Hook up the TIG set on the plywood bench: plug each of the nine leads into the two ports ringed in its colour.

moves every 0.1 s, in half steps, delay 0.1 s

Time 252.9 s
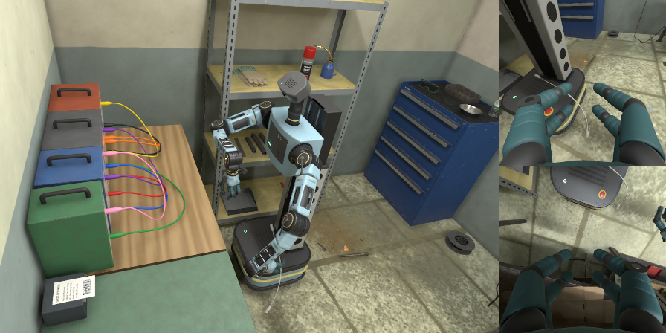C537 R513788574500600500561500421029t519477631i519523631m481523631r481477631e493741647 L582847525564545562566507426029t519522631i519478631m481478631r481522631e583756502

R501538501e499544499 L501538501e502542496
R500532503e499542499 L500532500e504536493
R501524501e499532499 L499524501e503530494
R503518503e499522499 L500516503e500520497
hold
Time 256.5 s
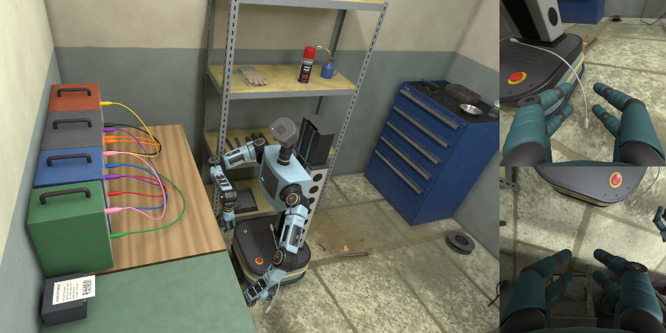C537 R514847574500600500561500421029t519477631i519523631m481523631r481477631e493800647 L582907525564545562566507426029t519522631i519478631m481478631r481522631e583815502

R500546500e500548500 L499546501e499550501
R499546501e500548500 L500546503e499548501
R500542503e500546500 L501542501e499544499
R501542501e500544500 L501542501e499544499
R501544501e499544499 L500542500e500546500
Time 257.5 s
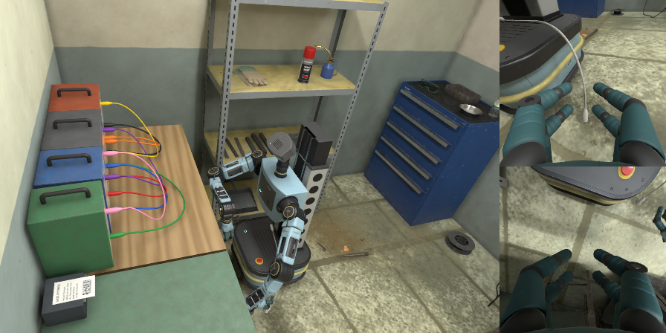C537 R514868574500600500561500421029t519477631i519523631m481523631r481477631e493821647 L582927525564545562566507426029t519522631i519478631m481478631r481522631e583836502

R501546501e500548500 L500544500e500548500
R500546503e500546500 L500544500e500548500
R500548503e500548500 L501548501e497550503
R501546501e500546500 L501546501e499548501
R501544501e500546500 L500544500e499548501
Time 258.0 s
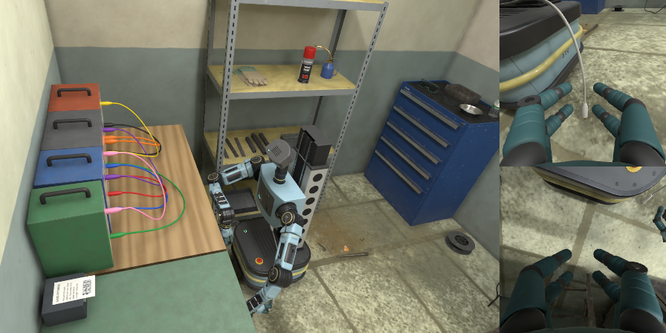C537 R514879574500600500561500421029t519477631i519523631m481523631r481477631e493832647 L582938525564545562566507426029t519522631i519478631m481478631r481522631e583847502

R500542500e500544500 L500542500e500546500
R500544500e500546500 L500544500e499546501
R500542500e500546500 L501542501e499546499
R501544501e500546500 L500542500e499546499
R501540501e499544499 L500540500e500544497
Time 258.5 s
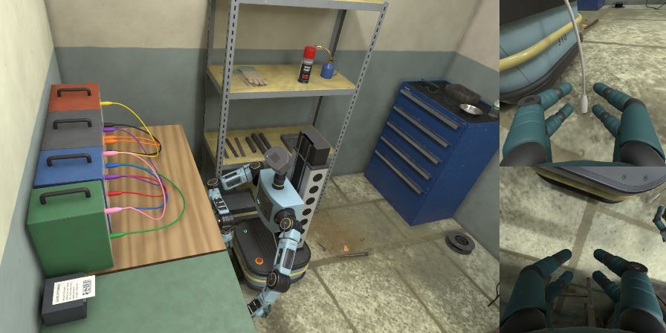C537 R514889574500600500561500421029t519477631i519523631m481523631r481477631e493842647 L582948525564545562566507426029t519522631i519478631m481478631r481522631e583857502

R501536501e499542499 L500536500e503540494
R500528500e499536499 L500528500e503534494
R500520500e499526499 L499520501e502524496
R500514500e500516500 L500512500e500516500
hold
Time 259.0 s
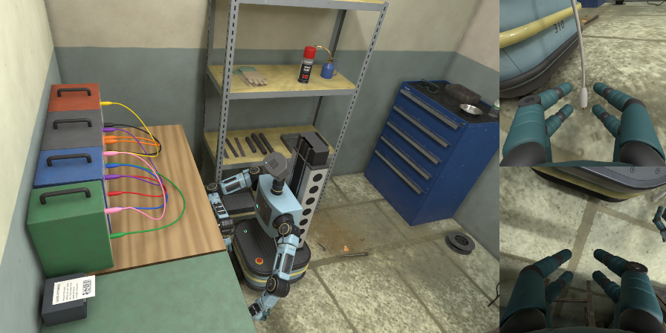C537 R514896574500600500561500421029t519477631i519523631m481523631r481477631e493851647 L582956525564545562566507426029t519522631i519478631m481478631r481522631e584865500

R501502501
hold
hold
hold
L508506509502500496500
L519514518503500494500
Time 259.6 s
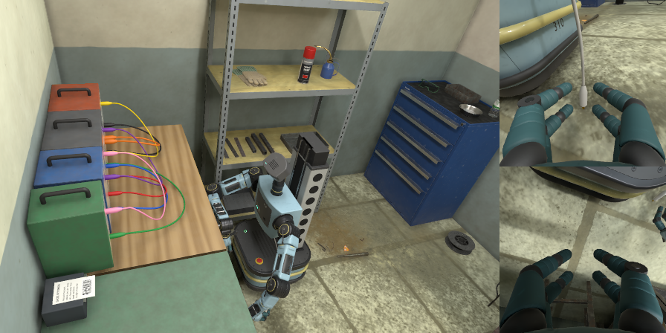C537 R514897574500600500561500421029t519477631i519523631m481523631r481477631e493851647 L582957525564545562566507426029t519522631i519478631m481478631r481522631e584865501

L530524527505500490500
L537528534505500490500
L534526531503500492500
L529520528
L523514522
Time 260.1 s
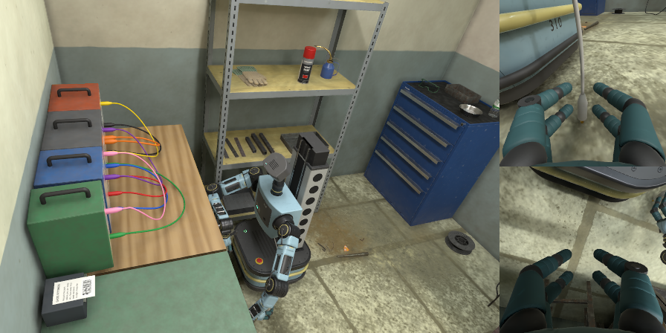C537 R514897574500600500561500421029t519477631i519523631m481523631r481477631e493851647 L589962531567538563567505426029t519522631i519478631m481478631r481522631e584871504

L519510518
L512506510
L505502506
hold
hold
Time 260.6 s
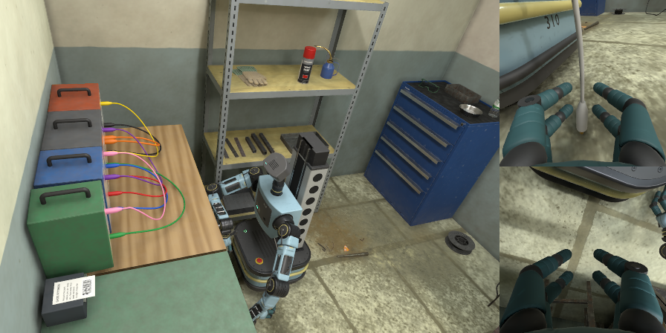C537 R514897574500600500561500421029t519477631i519523631m481523631r481477631e493851647 L592963534567538563567505426029t519522631i519478631m481478631r481522631e585872505

hold
hold
hold
L497500497
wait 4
Lt500495500i500504500m500504500r500496500
hold
Lt500495500i500504500m500504500r500496500
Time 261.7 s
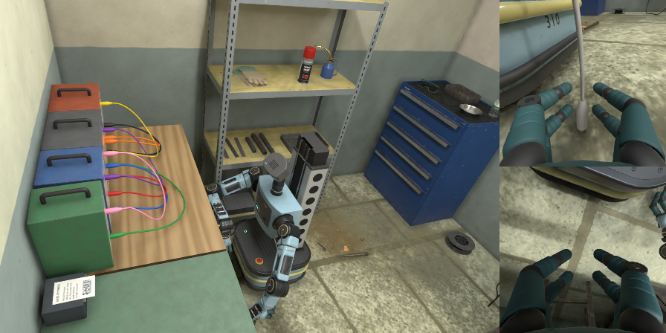C537 R514897574500600500561500421029t519477631i519523631m481523631r481477631e493851647 L592964534567538563567505426027t519521631i519478631m481478631r481522631e585873505

Lt500495500i500504500m500504500r500496500
Lt500495500i500504500m500504500r500496500
Lt500495500i500504500m500504500r500496500
Lt500495500i500504500m500504500r500496500
Li500504500m500499500r500501500
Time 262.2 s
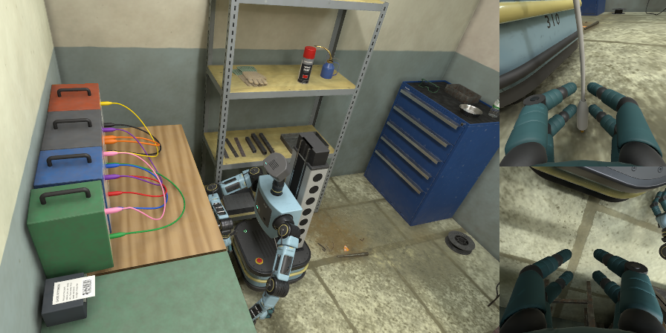C537 R514897574500600500561500421029t519477631i519523631m481523631r481477631e493851647 L592964534567538563567505426012t519513631i519484631m481484631r481516631e585873505

Li500504500m500499500
Lt500497499i500504499m500506498r500494498
Lt500489495i500515493m500519493r500481493
Lt500481490i500527484m500531484r500469484
Lt500478487i500532479m500536478r500464478
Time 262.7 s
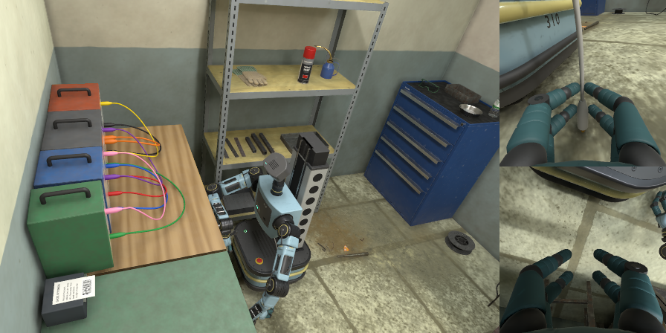C537 R514897574500600500561500421029t519477631i519523631m481523631r481477631e493851647 L592964534567538563567505426003t519508630i519490630m481485631r481515631e585873505

Lt500479488i500530480m500535479r500466479
L499494499t500476484i500535474m500539473r500461473
L497486497t500475483i500536473m500540471r500460471
L495472494
L493456493r500459471
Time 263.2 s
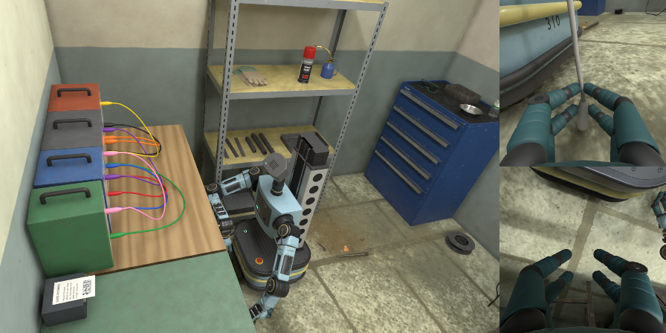C537 R514897574500600500561500421029t519477631i519523631m481523631r481477631e493852647 L591962534567539563567505426001t519507630i519490630m481487631r481514631e585872505

L492450491i500536473
L492458491
L495472494
hold
L500494500
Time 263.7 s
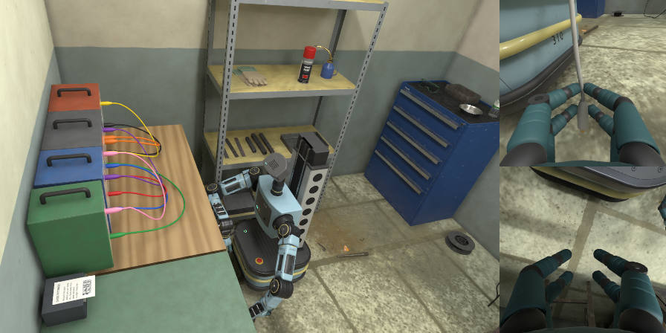C537 R514897574500600500561500421029t519477631i519523631m481523631r481477631e493852647 L590954532567539563567505426001t519507630i519490630m481486631r481514631e588865500

hold
hold
L499492499499498501500
L495486494497498506500e502480487
L486472488493500510500
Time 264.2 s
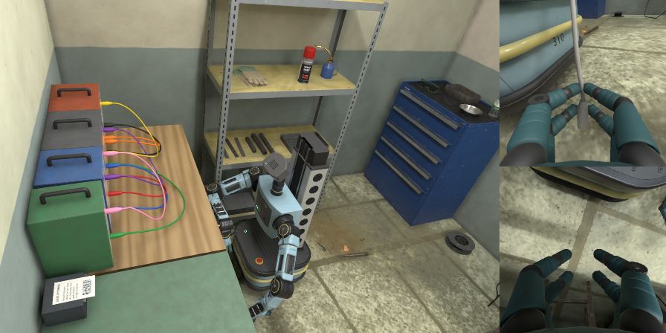C537 R514897574500600500561500421029t519477631i519523631m481523631r481477631e493852647 L589953532567539563567505426001t519507630i519490630m481486631r481514631e589865499

L479456481488500514500
L473438474484500521500
L466424466479498528500
L458410460475498532500
L453398456472498534500
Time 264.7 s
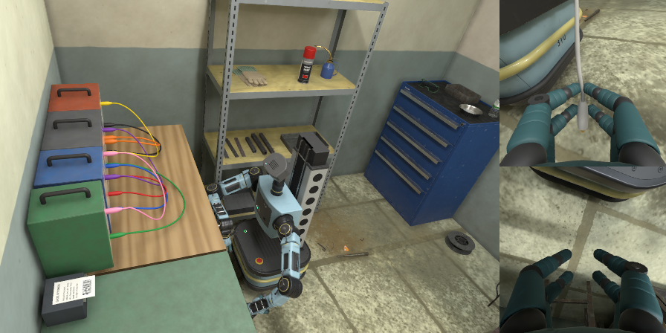C537 R514897574500600500561500421029t519477631i519523631m481523631r481477631e493852647 L584942526559556558567506426001t519507630i519490630m481486631r481514631e596852493

L451392453472500534500
L449390454472500537500
L446390457473498536500
L445390464475496534500
L440390471476496533500
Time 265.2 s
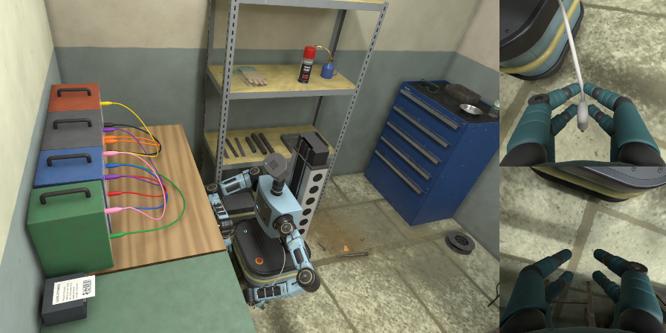C537 R514897574500600500561500421029t519477631i519523631m481523631r481477631e493852647 L571918516539582543565508425000t519507630i519491629m481486631r481514631e614834491

L437390477479494533500
L434392482480494532500
L433392486482492530500
L430392492483492529500
L429392497486492526500
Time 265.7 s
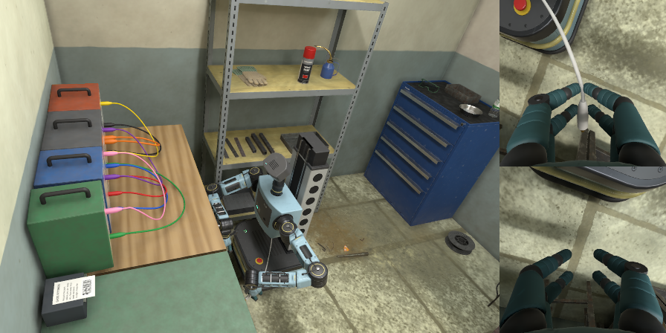C537 R514897574500600500561500421029t519477631i519523631m481523631r481477631e493852647 L556894511514595529566512426000t519507630i519491629m481486631r481514631e623827495

L430392505489492526500
L433392510492492527500
L441394516493492525500
L451396524496494523500
L458400531499496520500
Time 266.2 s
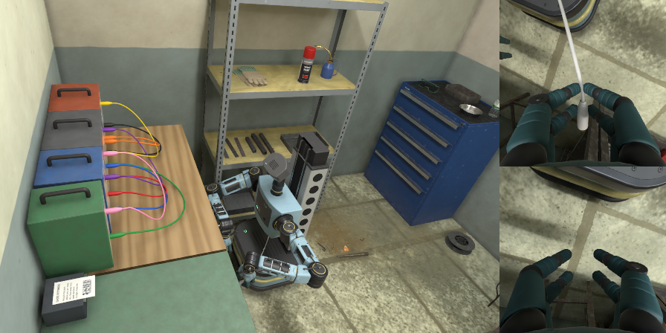C537 R514897574500600500561500421029t519477631i519523631m481523631r481477631e493852647 L542871512493598521568520429000t519507630i519491629m481486631r481514631e621827494

L465402536504498519500
L472406540507498516500
L479410542507500513500
L484422539507500510500
L487434534507500510500
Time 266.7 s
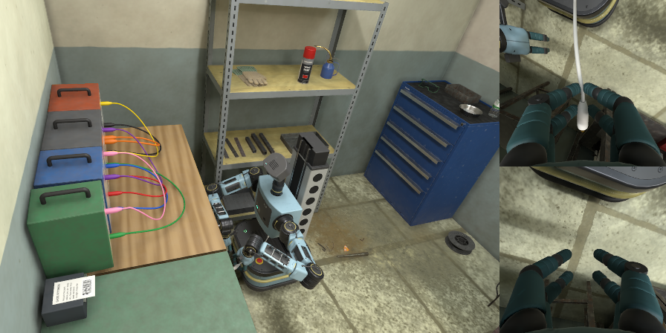C537 R514897574500600500561500421029t519477631i519523631m481523631r481477631e493852647 L535850520481596522566529431000t519507630i519491629m481486631r481514631e615826492

L492454524
L495470515504500504500
L497484508
hold
hold
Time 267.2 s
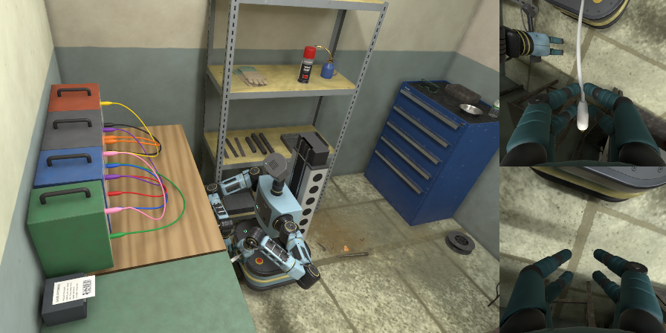C537 R514897574500600500561500421029t519477631i519523631m481523631r481477631e493852647 L533842524477594525565534432000t519507630i519491629m481486631r481514631e610826490

hold
hold
L501498501
R500496503 L501496501
R500490503e500492500 L501490501e500490500
R500482500e500482500 L501482501e500482500
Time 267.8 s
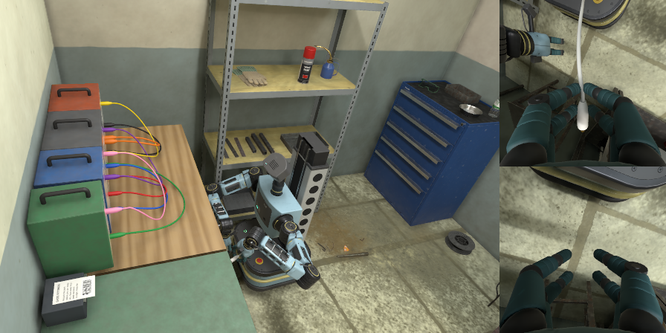C537 R514897574500600500561500421029t519477631i519523631m481523631r481477631e493852647 L533841524477594525565534432000t519507630i519491629m481486631r481514631e610826490

R500474500e501474499 L501472501e500472500
R500468500e501466499 L501466501e500466500
R501460501e500460500 L500458503e500460500
R501452501e500454500 L500452503e499454499
R501444501e500448500 L501444501e497450500
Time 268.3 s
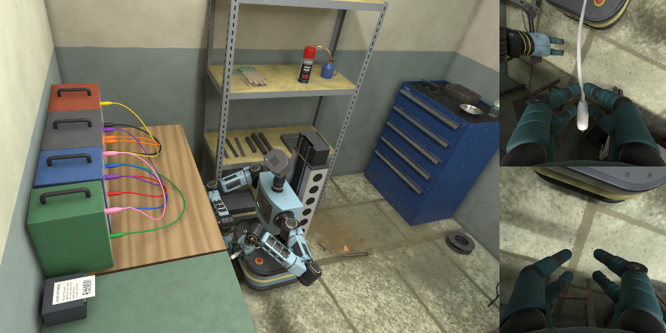C537 R514890574500600500561500421029t519477631i519523631m481523631r481477631e493845647 L533834524477594525565534432000t519507630i519491629m481486631r481514631e610819490

R500438500e499444499 L501438501e496446498
R500438500e499444499 L501438501e494448500
R500444500e499450499 L501444501e496450498
R501450501e500454500 L501448501e497454500
R501454501e500456500 L500454503e500454500
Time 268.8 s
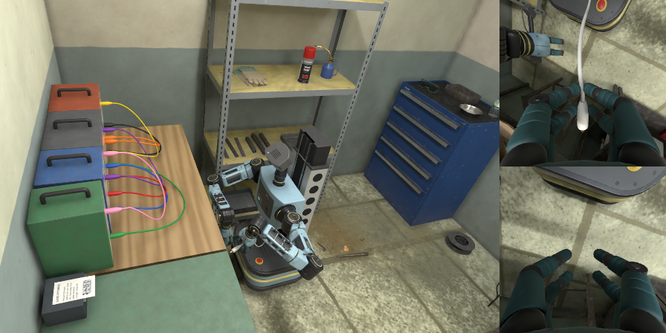C537 R514877574500600500561500421029t519477631i519523631m481523631r481477631e493833647 L533822524477594525565534432000t519507630i519491629m481486631r481514631e609808490

R501456501e500456500 L500456503e500456500
R500458503e500456500 L499456501e500456500
R500454503e500456500 L500452500e499456499
R501452501e500454500 L501452501e500456500
R500452500e501454499 L501452501e500456500
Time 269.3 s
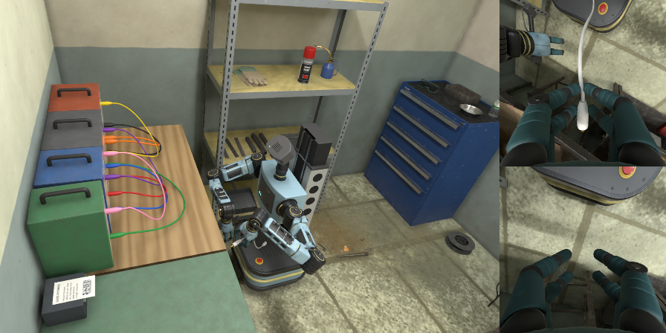C537 R514867574500600500561500421029t519477631i519523631m481523631r481477631e493823647 L533811524477594525565534432000t519507630i519491629m481486631r481514631e609798490

R500454500e501452499 L501452501e500452500
R500450500e500450500 L501450501e500450500
R501450501e500450500 L500450503e500450500
R501450501e500452500 L500450503e500450500
R501452501e500452500 L501450501e500452500
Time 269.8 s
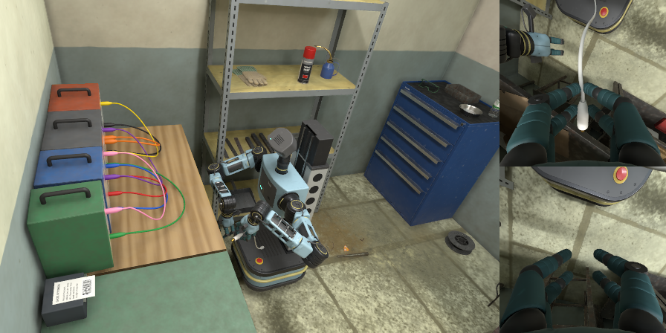C537 R514856574500600500561500421029t519477631i519523631m481523631r481477631e493813647 L533801524477594525565534432000t519507630i519491629m481486631r481514631e609787490

R500452503e500454500 L501450501e500454500
R500452503e500454500 L501450501e500454500
R501450501e500454500 L500450503e499454499
R501454501e501454499 L500454503e500454500
R501450501e501452499 L501450501e500452500
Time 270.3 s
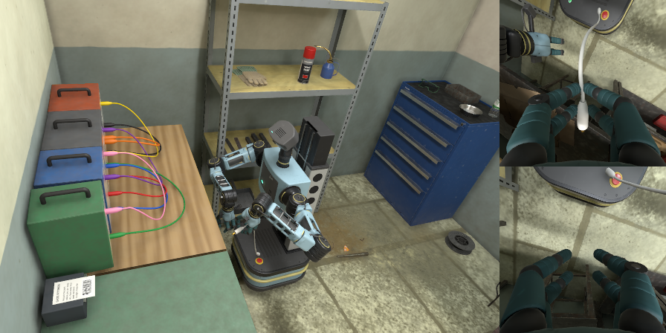C537 R514846574500600500561500421029t519477631i519523631m481523631r481477631e493802647 L533790524477594525565534432000t519507630i519491629m481486631r481514631e609776490

R501450501e500450500 L501450501e501450501
R501450501e500450500 L501450501e500452500
R501450501e500450500 L501448501e499452499
R499450501e500450500 L501448501e500450500
R499448501e500450500 L500446503e500450500
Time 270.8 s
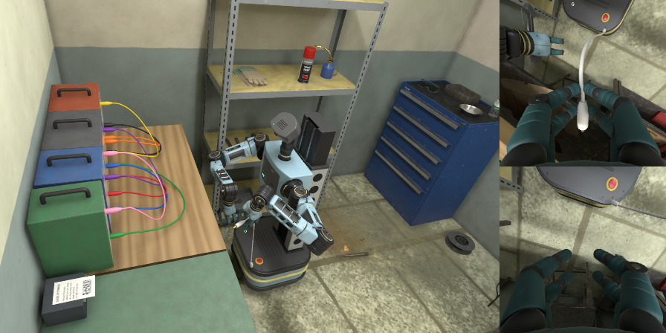C537 R514835574500600500561500421029t519477631i519523631m481523631r481477631e493791647 L533779524477594525565534432000t519507630i519491629m481486631r481514631e609765490

R501450501e500452500 L501450504e500452500
R501452501e501454499 L501452504e500454500
R501452501e501452499 L501452501e500452500
R501448501e500448500 L501448501e500450500
R501448501e500448500 L501446501e500448500
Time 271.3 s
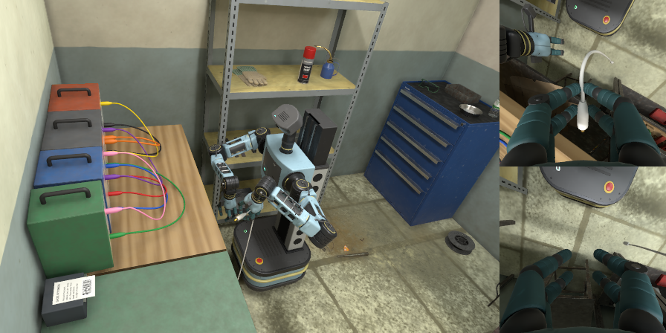C537 R514824574500600500561500421029t519477631i519523631m481523631r481477631e493780647 L533768524477594525565534432000t519507630i519491629m481486631r481514631e609754490

R501448501e500448500 L501446501e500448500
R500448503e500450500 L501448501e500448500
R500448503e500450500 L500448503e500450500
R501448501e500450500 L501448504e499452499
R501448501e501450499 L501448504e499450499
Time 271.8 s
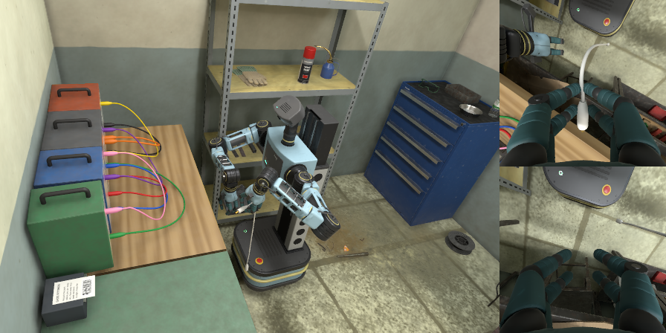C537 R513812574500600500561500421029t519477631i519523631m481523631r481477631e493768647 L533756524477594525565534432000t519507630i519491629m481486631r481514631e609743490

R501448501e501448499 L503446503e500448500
R501450501e500448500 L501448501e503446500
R501456501e500450500 L501454501e504448502
R500462503e501456501 L501462501e506454500
R500470503e501466501 L501470501e503466500
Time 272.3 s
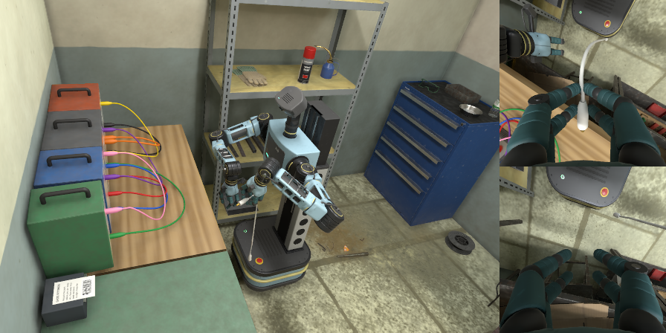C537 R514801574500600500561500421029t519477631i519523631m481523631r481477631e493757647 L533746524477594525565534432000t519507630i519491629m481486631r481514631e610731490

R500478503e500478500 L501478501e500476500
R501486501e500488500 L500486503e500488500
L500490503
hold
hold
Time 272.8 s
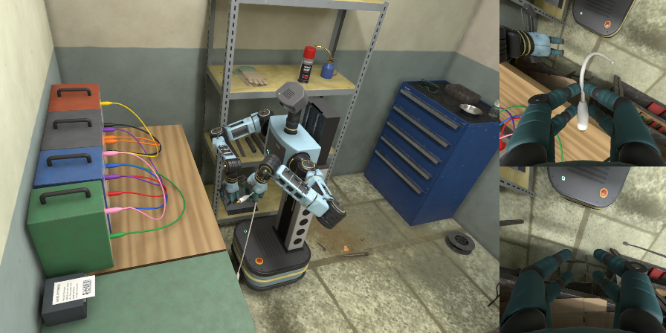C537 R514798574500600500561500421029t519477631i519523631m481523631r481477631e493752647 L533742524477594525565534432000t519507630i519491629m481486631r481514631e610726491

hold
hold
hold
R500496503 L503496503
R500492503e500492500 L503490503e500494500
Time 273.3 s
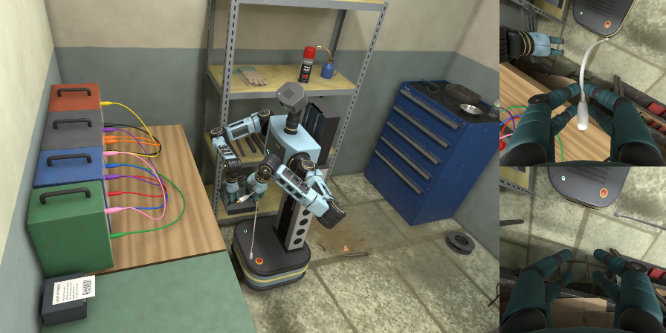C537 R514798574500600500561500421029t519477631i519523631m481523631r481477631e493752647 L533742524477594525565534432000t519507630i519491629m481486631r481514631e610726490

R500484503e500484500 L501482501e500486500
R501476501e501476499 L500476503e500476500
R501468501e501470499 L500468503e500468500
R501460501e501462499 L501460504e500462500
R501454501e500454500 L503452503e500456500
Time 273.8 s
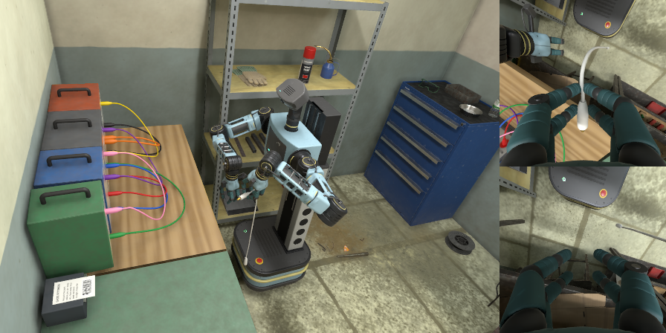C537 R513793574500600500561500421029t519477631i519523631m481523631r481477631e493748647 L533737524477594525565534432000t519507630i519491629m481486631r481514631e610722490

R501446501e499448499 L503446503e497450500
R501440501e499446499 L501440501e494450500
R500440503e499448499 L501438501e493450498
R500446503e500450500 L500444503e496452498
R503448503e500450500 L501446504e497450500
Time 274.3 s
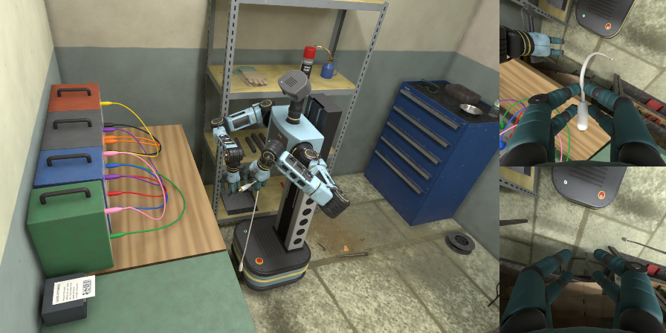C537 R513781574500600500561500421029t519477631i519523631m481523631r481477631e493737647 L533725524477594525565534432000t519507630i519491629m481486631r481514631e610711490

R503448503e501450499 L501448504e500450500
R503446503e501448499 L503446503e499450499
R501446501e501446499 L501446501e500448500
R500446503e500446500 L501446501e500446500
R500446503e500446500 L500446503e500446500
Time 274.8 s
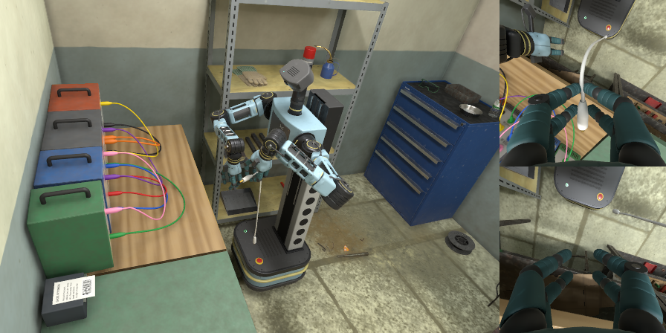C537 R514769574500600500561500421029t519477631i519523631m481523631r481477631e493725647 L533713524477594525565534432000t519507630i519491629m481486631r481514631e609700490

R500444503e500446500 L501444504e500446500
R501444501e500446497 L501442504e497446500
R501446501e500448497 L503446503e499450499
R501450501e501450499 L501448501e500452500
R501448501e500448500 L501448501e500450500
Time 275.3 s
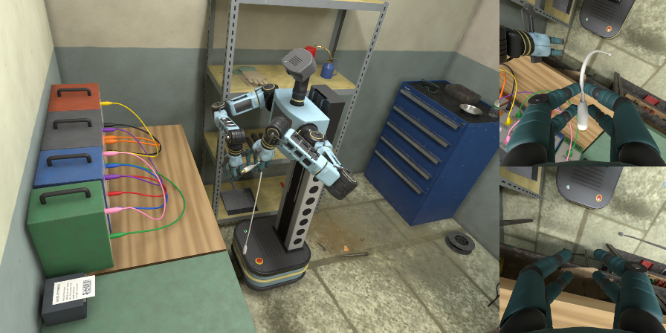C537 R513757574500600500561500421029t519477631i519523631m481523631r481477631e493713647 L533701524477594525565534432000t519507630i519491629m481486631r481514631e609688490

R503448503e500448500 L501448504e500448500
R501446504e500448500 L501444504e497448500
R501448504e500450500 L501446504e499448499
R500448503e500450500 L501448501e500450500
R501450501e501450499 L501450501e500452500
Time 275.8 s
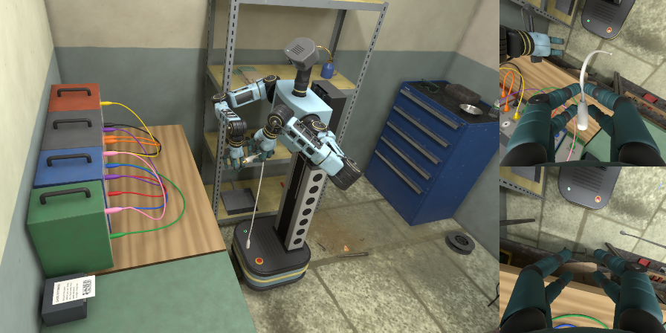C537 R514745574500600500561500421029t519477631i519523631m481523631r481477631e493702647 L533690524477594525565534432000t519507630i519491629m481486631r481514631e609676490

R501448501e501448499 L503448503e500450500
R501446501e501446499 L501444504e499446499
R501444504e500444500 L501442504e499444499
R501444504e500444500 L501444504e499446499
R501444504e500446500 L501444504e500446500
